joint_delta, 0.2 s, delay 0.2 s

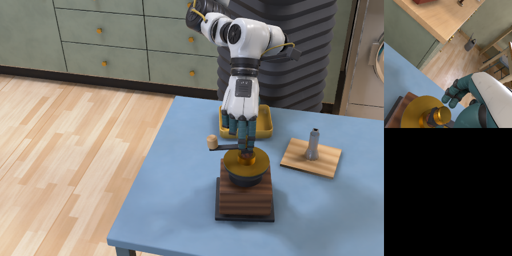R joints 21 38 86 14 -78 38, 507 -536 199, 1 0 -100, 75 -66 1, 36, tips 15 21 124, 23 72 125, 6 72 125, -10 40 66, -21 39 59. Torso joints 424. Base. Camera 1186 -1091 902, -68 41 -61, 54 84 -3

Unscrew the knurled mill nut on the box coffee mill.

R672356276175308897501t499500500i500500500m500500500r500500500l500500501 B500500500
